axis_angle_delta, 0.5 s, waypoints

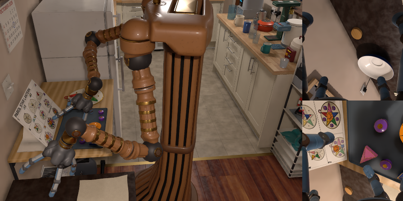R 532 98 144, 56 10 -82, -71 57 -42, 94, tips 0 -63 179, 146 0 158, 0 51 179, -146 0 157. L 413 627 245, 52 12 -85, -69 -53 -50, 195, tips 0 110 179, 110 0 179, 0 -110 179, -110 0 179. Base. Camera -169 1426 1192, 13 -83 -55, -99 -16 0

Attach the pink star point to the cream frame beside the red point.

right position: 0.6 6.7 -5.9; rotation: -0.29 0.87 0.40 33.0; gripper: 5.5; thumb: 0.0 2.4 0.0; index: 0.0 0.0 0.0; middle: 0.0 -1.7 0.0; ring: 0.0 0.0 0.0
left position: 0.0 0.0 0.0; ring: 0.0 0.0 0.0
base: 0.0 0.0 0.0
